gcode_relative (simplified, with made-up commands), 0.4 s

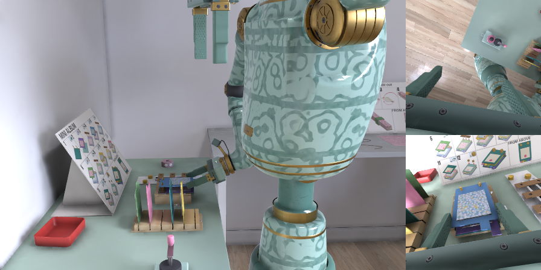R 244 -286 843, 91 -19 -38, -20 -98 0, 79. L 332 318 1292, 0 0 -100, 0 -100 0, 110. Base. Camera 495 935 1321, -23 -94 -25, -97 24 -1

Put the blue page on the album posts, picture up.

T1 G91 G1 X-0.4 Y0.1 Z-4.2 A0.1 B0.5 C0.0 S74.3
